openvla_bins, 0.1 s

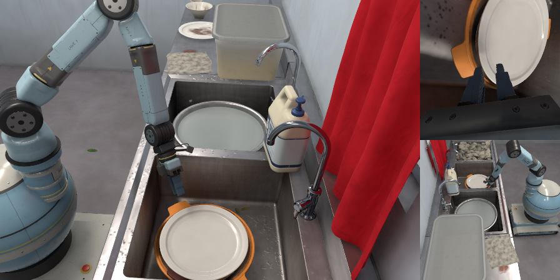R -114 185 1245, 29 95 16, 47 0 -88, 24. Camera 1107, 3 -78 -62

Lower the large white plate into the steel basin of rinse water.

128 135 132 128 128 128 64
